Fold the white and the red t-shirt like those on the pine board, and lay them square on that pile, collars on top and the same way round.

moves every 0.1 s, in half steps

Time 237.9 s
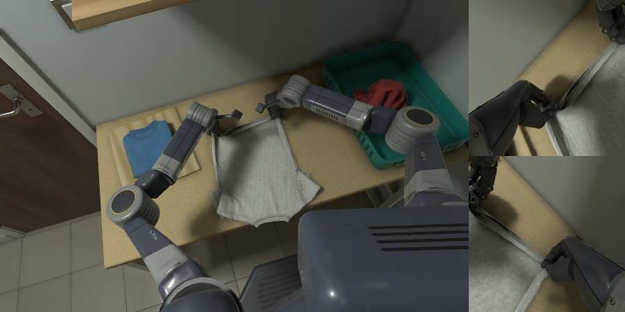C562 R518715401506599487459514590000t511554618i520548622m503561627r488551621l473553610e594653342 L465715387501599486508486401000t517457622i522443626m504446624r488449622l473447610e430653298

Rt505488504i501505502m502495497r500506500l500505500 L500496500t498504501i499502499m500498500r500494500l500495500
Rt504483506i500509503m501496498r500506500l500505500 Lt498507502i500500499m500497501r500493500l500495500
R500498500t504477507i500511503m500499498r500507500l500505499 Lt498510502i500497500m500495501r500493500l500495499
Rt506476506m500499497l500506500 Lt499509501i500495500l500494500
R501498502t505479503i500509501m500502498r500506500l500507500 L498500501t500507500i500494500m500495500r500495500l500493500
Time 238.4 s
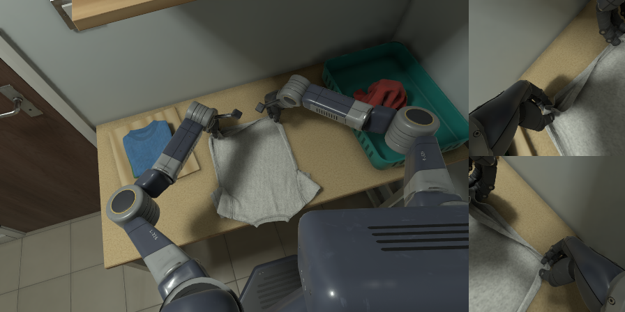C562 R518715401506599487459514590014t516531625i521559625m504560625r488560621l473561609e593653342 L465715388501599486508486401012t515467624i521440625m504440625r488440622l473439609e430653298

R499498503t501495500i500506500m500503500 L497498504t500503500r500496500l500494500
R499498503t499499499i500508500m500505501r500505500l500506500 L499498503t500504500i500495500m500495500r500495500l500494500
R500498504t498503499i500507500 L499498503r500496500
R501498506t499499499i500508500m500505500r500505500l500505500e491492505 L497498504t500505500i500495500m500494500r500495500l500495500
R501498506t499498500i500506500 L497498506
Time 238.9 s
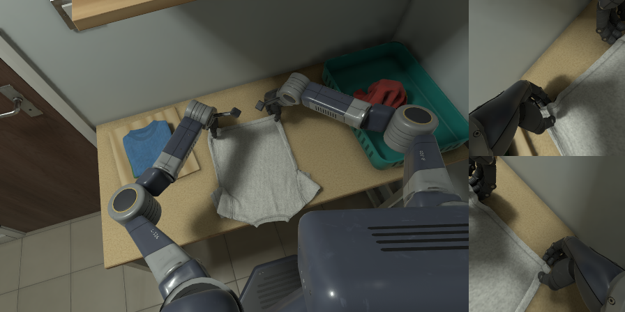C562 R518715404506599487459514590025t515527624i521569625m504566625r488567621l473569609e592652343 L464715389501599486508486401024t515473624i521433625m504433625r488433622l473431609e431653299

R501498506t500495500i500505500m500506500r500505500l500505500 L497496506t500505500i500495500m500495500r500495500l500495500
R499496507i500501500m500504500 L497496506r500496500
R501490511t500494500i500502500m500505500r500505500l500506500 L493490508t500505500i500495500m500495500r500494500l500495500
R502480517t500496500 L489480513r500496500l500496500
R504472520t500495500i500504500m500505500r500506500l500505500 L487472514t500506500i500495500m500495500r500495500l500494500
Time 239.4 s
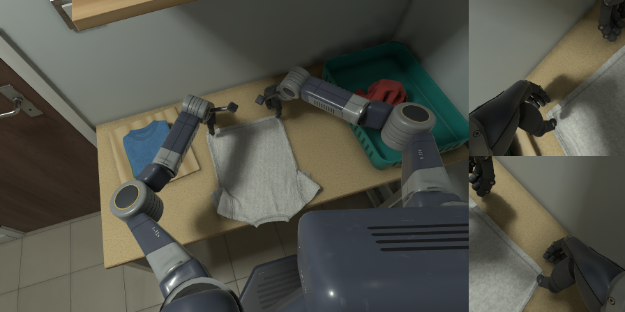C562 R518713407506599487459514590037t515521624i521573625m504572625r488573621l473575609e591651344 L463712392501599486508486401036t515478624i521427625m504427625r488427622l473425609e433652301

R507466517r500504500 L486468512l500496500
R510466510502496499500t500497500i500503500m500503500l500503500 L485466506501504502500i500497500m500497500r500497500
R515468503503490501500 L486468496503508501500
R519470497504488503500t500498500m500501500r500501500 L486470487504512500500l500499500e480490484
R522470490505488504500 L485470481504514500500e475490479
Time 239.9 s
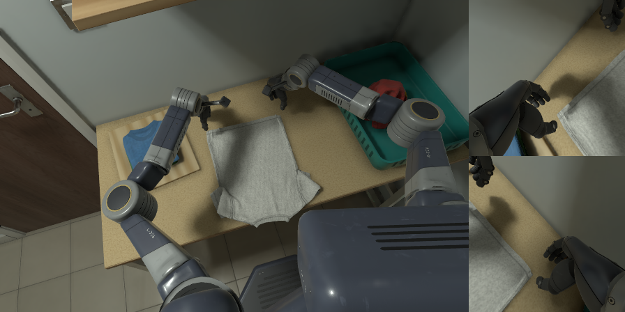C562 R521704410506599489453512588044t515517624i521576625m504576625r487577621l473579609e594648344 L459704393500599488502488401044t514483624i521424625m504423625r488423622l473421609e430648300

R524470485505486504500i500501500m500501500l500501500 L487470475504514498500t501501500i500499500m500499500e473494476
R526472481504486503500 L486470471504514498500e472496474
R531470477503486501500t500499500r500501500 L485470465504514500500t500501500r500499500l500499500
R535470472502486504500 L485470460504514500500t500501500
R537470468502486504500i500501500m500501500l500501500e549492482 L484470454504514498500t500501500i500499500m500499500
